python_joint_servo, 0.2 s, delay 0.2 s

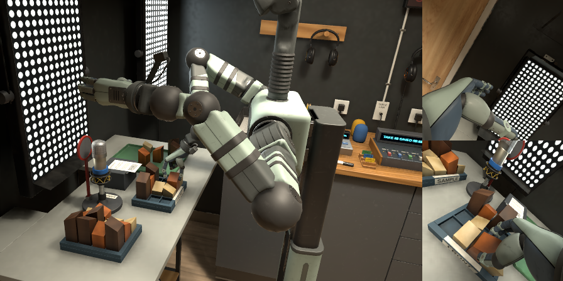R joints 120 12 47 137 52 35 36, 383 -68 77, -7 21 -97, 99 -10 -9, 33, tips 13 16 104, 20 62 105, 6 62 105, -9 36 47. L joints 144 93 80 117 42 -9 11, 472 310 515, 45 -89 -9, -90 -44 -4, 81, tips 13 10 103, 18 -89 104, 3 -89 105, -11 -90 102. Torso joints 825. Base. Camera 174 1060 710, 6 -92 -38, -99 -10 7
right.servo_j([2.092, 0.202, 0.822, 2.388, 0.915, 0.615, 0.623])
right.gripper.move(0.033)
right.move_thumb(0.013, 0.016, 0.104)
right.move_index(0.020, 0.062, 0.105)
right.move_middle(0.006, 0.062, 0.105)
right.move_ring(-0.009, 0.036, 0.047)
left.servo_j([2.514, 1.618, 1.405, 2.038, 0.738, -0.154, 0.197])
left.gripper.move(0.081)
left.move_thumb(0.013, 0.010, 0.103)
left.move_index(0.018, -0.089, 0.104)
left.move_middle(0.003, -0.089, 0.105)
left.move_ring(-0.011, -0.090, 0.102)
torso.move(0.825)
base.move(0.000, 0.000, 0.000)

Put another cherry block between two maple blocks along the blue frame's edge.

right.servo_j([2.098, 0.202, 0.825, 2.390, 0.917, 0.609, 0.626])
right.gripper.move(0.044)
right.move_thumb(0.013, 0.009, 0.105)
right.move_index(0.020, 0.067, 0.105)
right.move_middle(0.006, 0.067, 0.105)
right.move_ring(-0.009, 0.035, 0.048)
